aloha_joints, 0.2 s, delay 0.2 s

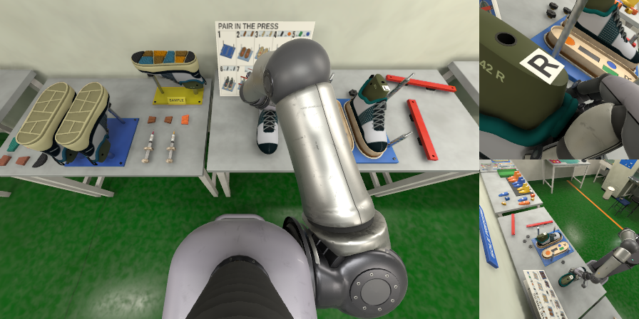R joints 121 -16 6 81 -58 -47 159, 591 -132 905, 37 0 -93, -1 -100 0, 60, tips 12 4 106, 18 77 106, 3 77 105, -11 76 103. Torso joints 792. Base. Head 0 66. Camera 112 -1 1441, 41 0 -91, 0 -100 0
[2.106, -0.271, 0.103, 1.421, -1.016, -0.827, 2.779, 0.75, 0.012, 0.004, 0.106, 0.018, 0.077, 0.106, 0.003, 0.077, 0.105, -0.011, 0.076, 0.103, 0.792, 0.000, 0.000, 0.000, 0.000, 1.151]

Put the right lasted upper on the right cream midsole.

[2.135, -0.273, 0.110, 1.447, -1.013, -0.828, 2.780, 0.57, 0.016, 0.038, 0.101, 0.018, 0.056, 0.105, 0.003, 0.068, 0.105, -0.010, 0.073, 0.103, 0.792, 0.000, 0.000, 0.000, 0.002, 1.150]
